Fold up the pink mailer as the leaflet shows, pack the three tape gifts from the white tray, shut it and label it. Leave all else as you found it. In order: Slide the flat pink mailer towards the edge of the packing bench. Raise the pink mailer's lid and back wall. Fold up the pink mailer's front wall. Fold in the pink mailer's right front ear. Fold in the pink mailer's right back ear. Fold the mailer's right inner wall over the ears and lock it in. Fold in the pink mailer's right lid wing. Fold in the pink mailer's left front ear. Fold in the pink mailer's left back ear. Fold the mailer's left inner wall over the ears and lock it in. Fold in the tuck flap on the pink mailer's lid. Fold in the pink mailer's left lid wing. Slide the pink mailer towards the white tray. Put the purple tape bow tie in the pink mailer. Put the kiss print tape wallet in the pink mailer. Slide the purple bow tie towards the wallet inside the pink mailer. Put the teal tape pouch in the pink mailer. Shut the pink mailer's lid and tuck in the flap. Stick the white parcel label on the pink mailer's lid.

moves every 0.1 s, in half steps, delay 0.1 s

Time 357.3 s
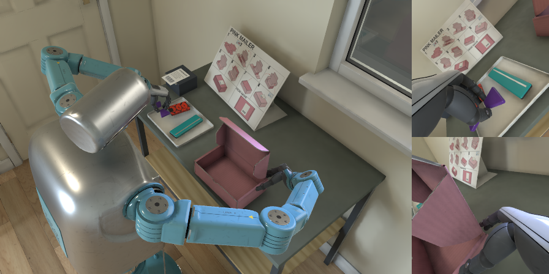C548 R551774442422562509537535586089t515495624i521598626m504599625e543713360 L451769534500600500414500448017t516470624i521438625m504439625e359701524

L528498455500496500500
L540496433500494500500
L548496418500494500500
L551496409500494500500t500492498i500504499
L553496409500494500500t500491497i500505499
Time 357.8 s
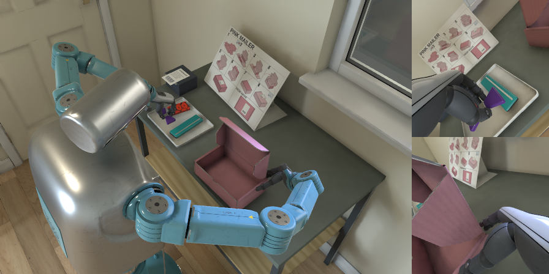C548 R551774442422562509537535586089t515495624i521598626m504599625e543713360 L459768520500600500417500445017t516470624i521438625m504439625e371700529

L553496409500494500500t500490497m500504499e624494517
L553496409500492500500e633494508
L553496409500492500500e637500495
L553496409498492500500e633506484
L553496411498494500500e631508468
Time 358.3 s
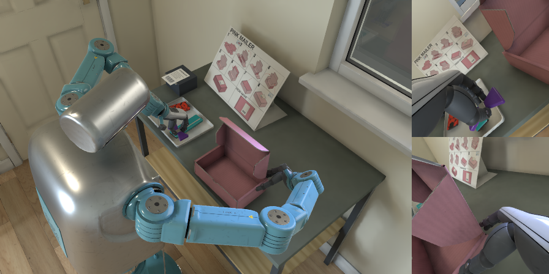C548 R551774442422562509537535586089t515495624i521598626m504599625e542713360 L473767496500600500420500440016t515470624i521438625m504439626e404699532

L553496411500494500500e627508456
L557498412e619510447
L562498416500498500500e608512439
L566498419500498500500e597514432
L569498421e586510430
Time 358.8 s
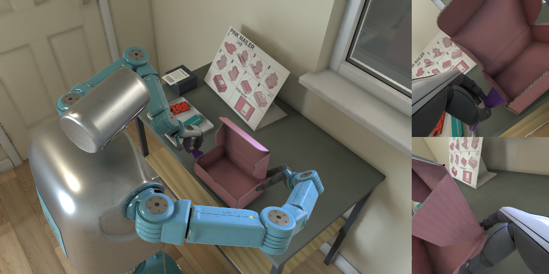C548 R551774442422562509537535586089t515495624i521598626m504599625e543713360 L488767472499600500423500436016t515470624i521438625m504439626e436702520

L571500422e576508428
L571500424e568508427
L571500424e559508424
L570502429e549524426
L568508441e535544436
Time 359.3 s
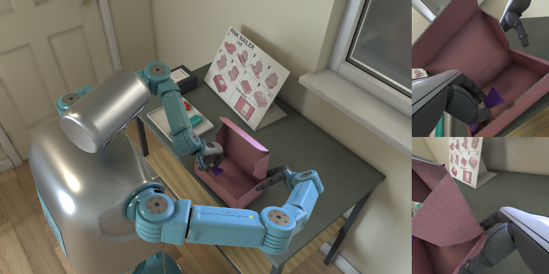C548 R551774442422562509537535586089t515495624i521598626m504599625e543713360 L507767452499600500424499435016t515470624i521438625m504439626e457704500

L563520460e520560446
L563534486e508564460
L561548505e497566470
L555556516e492566475
L545558519e488560477
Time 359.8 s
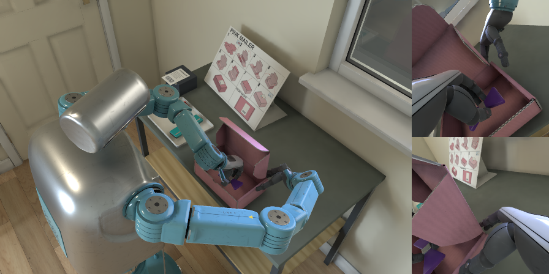C548 R551774442422562509537535586089t515495624i521598626m504599625e543713360 L524773443499600500424499435016t515470624i521438625m504439626e462719486

L529556516e489546483
L514552512
L505544507e489532492
L503534504e487534492
L500518502500500498500
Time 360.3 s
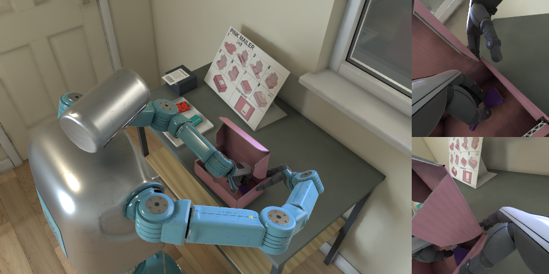C548 R551774442422562509537535586089t515495624i521598626m504599625e543713360 L531787446499600500424500435016t515470624i521438625m504439626e460730481

L500506500
hold
hold
Lt501493498i500504499
Lt500498500i500501500m500501500
Lt500501500i500499500m500499500
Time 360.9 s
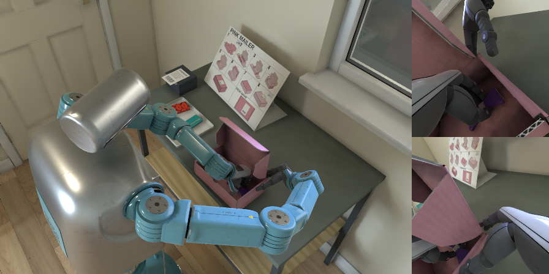C548 R551774442422562509537534586089t515495624i521598626m504599625e543713360 L531789446500600500424500435016t515470624i521438625m504439626e459733480

Lt500501500i500499500m500498500
Lt500502500i500498500m500498500
Lt500502500i500497500m500497500
Lt500505500i500494500m500493500
Lt500511500i500489500m500487499
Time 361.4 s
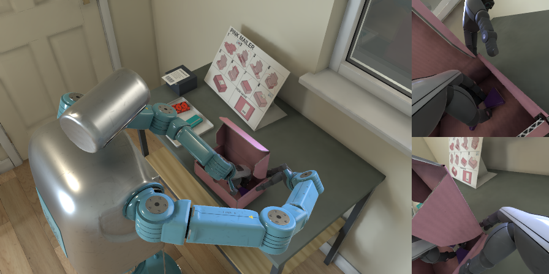C548 R551774442422562509537535586089t515495624i521598626m504599625e543713360 L531789446500600500424500435021t515472624i521436625m504437626e459733481

Lt500516500i500485500m500486499
Lt500518500i500482500m500484500
Lt500515500i500485500m500485500
Lt500509500
hold
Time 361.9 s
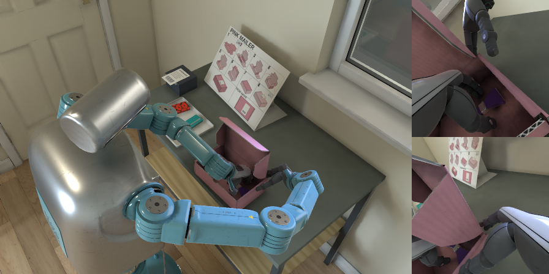C548 R551774442422562509537535586089t515495624i521598626m504599625e543713360 L531789446500600500424500435061t515492624i521415625m504416625e459733481

Lt500501500
hold
L498498498
L495490497
L495468497
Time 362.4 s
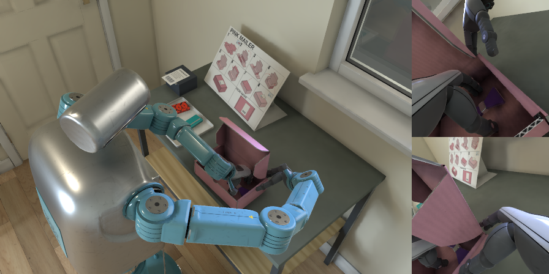C548 R551774442422562509537535586089t515495624i521598626m504599625e543713360 L531789446500600500424500435070t515496624i521411625m504411625e459733481

L495448497
L489436496
L479432495
L458438492e502472526
L442450493e499464535
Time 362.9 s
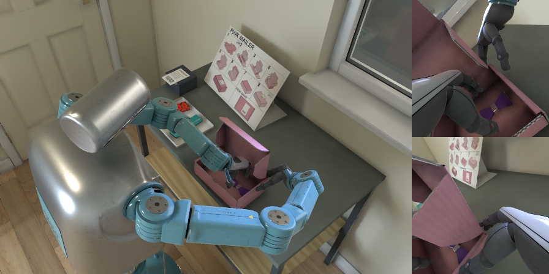C548 R551774442422562509537534586089t515495624i521598626m504599625e543713360 L528776445500600500424500436070t515496624i521411625m504411625e459729484

L432464504500504502500e489474544
L428476519502508502500e476488552
L423488540502512502500e460498569
L420496557502516502500e444500582
L419500565502520502500e429498588
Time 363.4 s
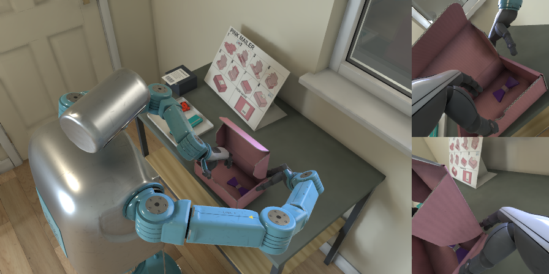C548 R551774442422562509537534586089t515495624i521598626m504599625e543713360 L508767450501600501419501441070t515496624i521411625m504411625e455724497

L421500567502522502500e420492587
L431502565502530502500e412484582
L443502561504538501500e404482575
L450500558504544499500e393484567
L455502560504548499500
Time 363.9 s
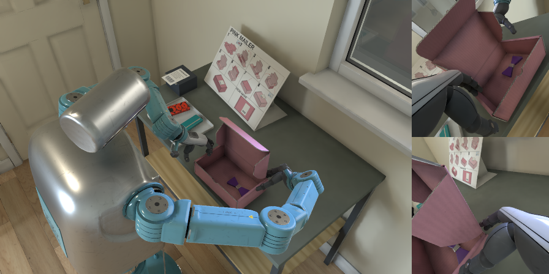C548 R551774442422562509537534586089t515495624i521598626m504599625e542713360 L490767467502600504406503466070t515496624i521411625m504411625e433721519

L458502569506550499500
L462502581506550499500
L468502592506548501500
L473504599504546501500
L475504603504546499500
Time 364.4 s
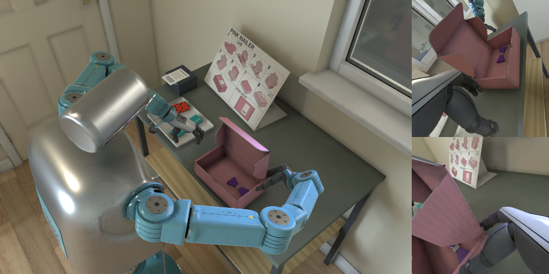C548 R551774442422562509537534586089t515495624i521598626m504599625e543713360 L480767488504600508401503510070t515496624i521411625m504411625e399713531

L475504603504546497500
L477502603506544497500
L479502600506542499500
L477504601506544499500
L477504603504546499500
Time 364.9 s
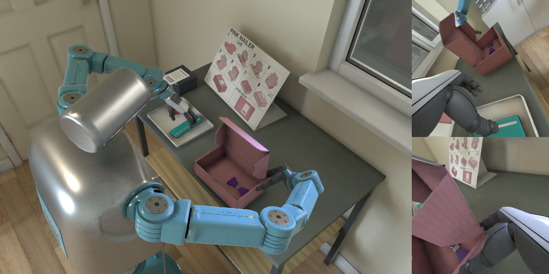C548 R551774442422562509537534586089t515495624i521598626m504599625e543713360 L473768515509599509412503548070t515496624i521411625m504411625e380705531

L475504603504546499500
L477502601506546499500e525502504
L477504599506546499500
L479502598506544499500
L481504584506536499500
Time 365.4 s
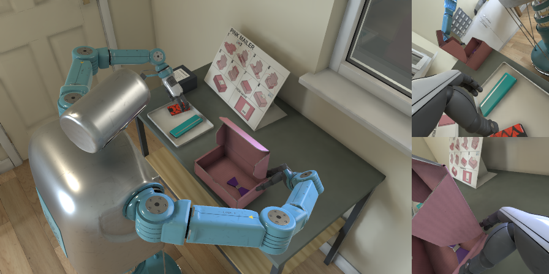C548 R551774442422562509537534586089t515495624i521598626m504599625e543713360 L467769543514599508440502580070t515496624i521411625m504411625e384707532

L485506563504528499500
L492516538504516501500
L497526517502506502500
L499520506502502502500
L500508502
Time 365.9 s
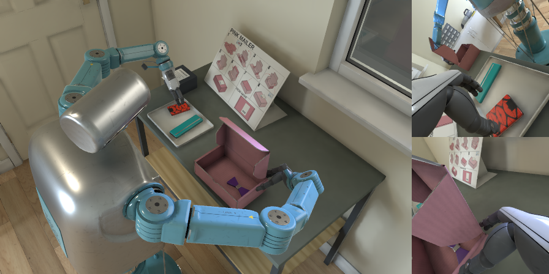C548 R551774442422562509537535586089t515495624i521598626m504599625e543713360 L464773554515599507455500589070t515496624i521411625m504411625e395710532

hold
L500500500500500500500
hold
hold
L498520500t500498500i500502500m500502500
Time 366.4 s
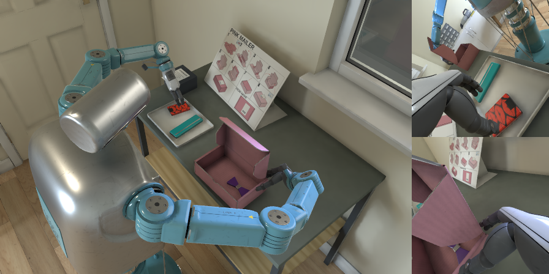C548 R551774442422562509537535586089t515495624i521598626m504599625e543713360 L465773555515599508455500589070t515496624i521411625m504411625e396710532

L496538503t500495500i500503500m500501500
L496548503t500498500i500502500m500502500
L498546502
L498540502
L500532502e514508498
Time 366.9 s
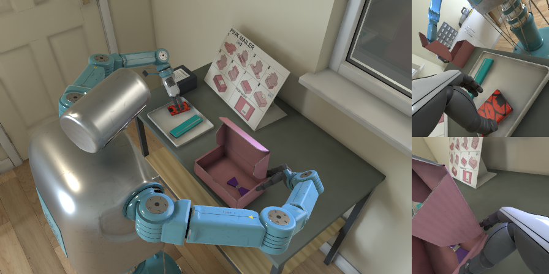C548 R551774442422562509537535586089t515495624i521598626m504599625e543713360 L464783555515599508455500589065t515493624i521413625m504413625e398715531

L500528500
L500526500
L500518500
L500506500
hold
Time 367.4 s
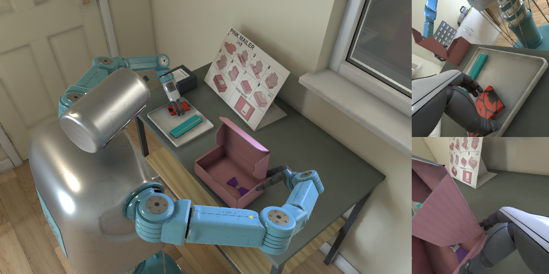C548 R551774442422562509537535586089t515495624i521598626m504599625e543713360 L464789555515599508455500589065t515493624i521413625m504413625e400717530

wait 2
Lt500497500i500503500m500503500
Lt500495500i500505500m500505500
Lt500495500i500505500m500505500
Lt500495500i500505500m500505500
Lt500496500i500505500m500505500
Lt499500500i500501500m501500500
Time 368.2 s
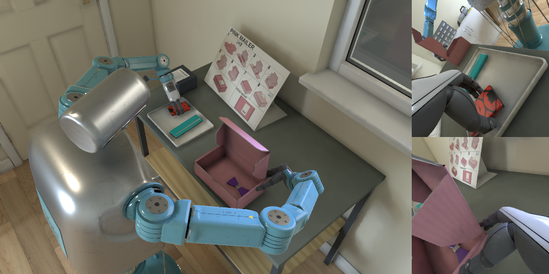C548 R551774442422562509537535586089t515495624i521598626m504599625e543713360 L464789555515599508455500589057t515489624i521418625m504417625e400717530

Lt500496500i500502500m501500500
Lt500491500i500504500m500501500
Lt501488499i500506499m500503499
hold
L500496500t501489499i500508499m500505499
L500480498
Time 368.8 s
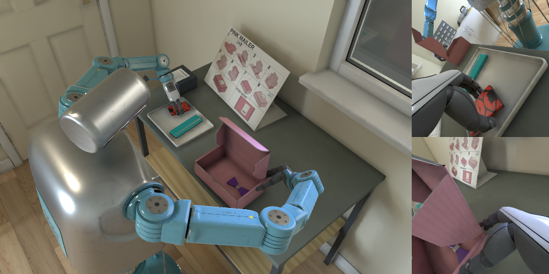C548 R551774442422562509537535586089t515495624i521598626m504599625e543713360 L464789555515599508455500589054t515487624i521419625m504418625e400717530

L499458496
L498440486
L497430480
L495434481
L496448484
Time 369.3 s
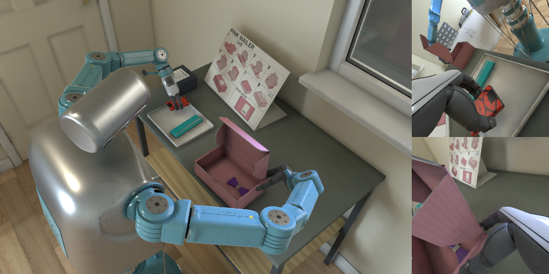C548 R551774442422562509537534586089t515495624i521598626m504599625e543713360 L463777553515598508455500589054t515488624i521419625m504419625e394712532

L498472490
hold
L500498500
hold
L500500500
hold
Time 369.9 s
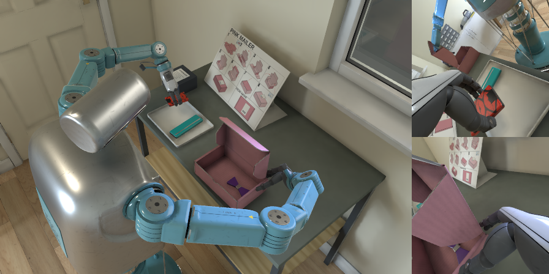C548 R551774442422562509537535586089t515495624i521598626m504599625e543713360 L463770550515599508455500589054t515488624i521419625m504419625e391709532

L504500485500494500500
L510498460500482500500e469488499
L516496433500466500500e449482496
L522494410500456500500
L525494399500450500500
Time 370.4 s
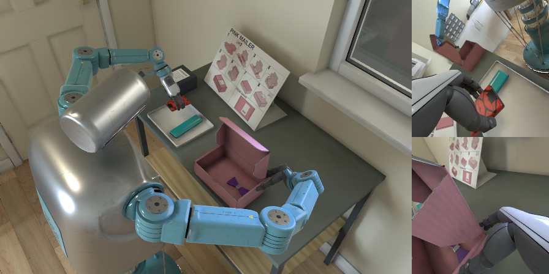C548 R551774442422562509537534586089t515495624i521598626m504599625e542713360 L465770540513599511440499580054t515488624i521419625m504419625e385707532

L527494397500450500500
L525494397500452498500
L523494401498454498500
L522494408498456498500
L524494409498456500500
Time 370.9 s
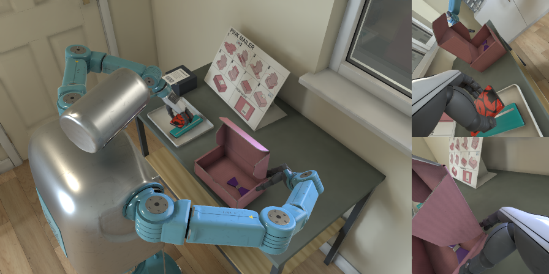C548 R551774442422562509537535586089t515495624i521598626m504599625e543713360 L471769516508598516413499550054t515488624i521419625m504419625e378705531

L524496407498454500500
L526494405500452498500
L527494401500448498500
L531492402500446498500
L536494405500446498500e653538468
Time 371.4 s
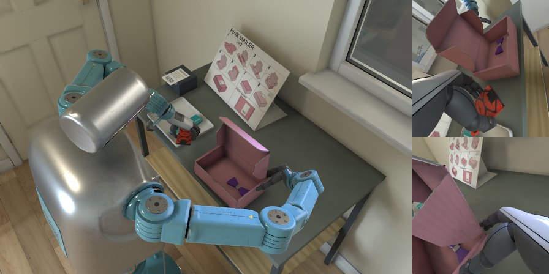C548 R551774442422562509537535586089t515495624i521598626m504599625e543713360 L478767488500598518400499505054t515488624i521419625m504419625e397711532

L540496417500446498500e654534450
L546498428500446500500e644532435
L549500438500448500500e626526426
L550500442500452500500e613504422
L556502441500458500500e605476421
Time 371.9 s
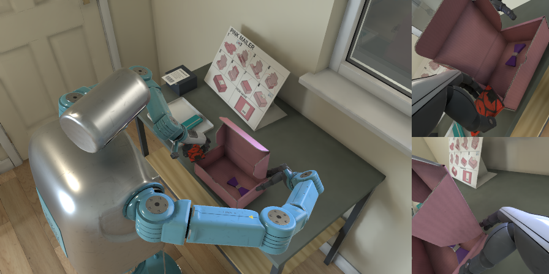C548 R551774442422562509537535586089t515495624i521598626m504599625e543713360 L490767468493599515409500458054t515488624i521419625m504419625e435720518

L568502441500466500500e596456416
L571506451500476500500e575454424
L565510464500484500500e551474437
L559524489500492498500
L552540512500496498500
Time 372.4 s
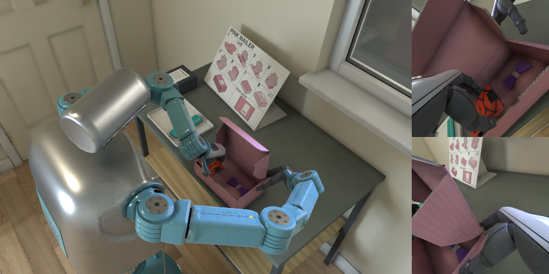C548 R551774442422562509537534586089t515495624i521598626m504599625e542713360 L507768456488598514423500436054t515488624i521419625m504419625e457712498

L542552524
L532556523
L521558519
L512556512
L505548505
